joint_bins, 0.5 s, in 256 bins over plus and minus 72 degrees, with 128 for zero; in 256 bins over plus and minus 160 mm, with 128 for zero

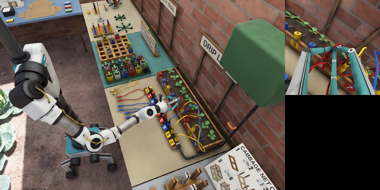R joints 33 23 -50 70 -16 -8 148, 812 -67 147, 87 42 -26, 43 -90 -1, 3, tips 0 -10 197, 2 -6 197, 6 4 194. Torso joints 427. Base. Camera 436 -760 1156, 10 61 -79, 98 -18 -1

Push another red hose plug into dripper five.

128 128 128 128 128 128 128 53 128 129 128 128 128 128 128 128 128 128 128 128 128
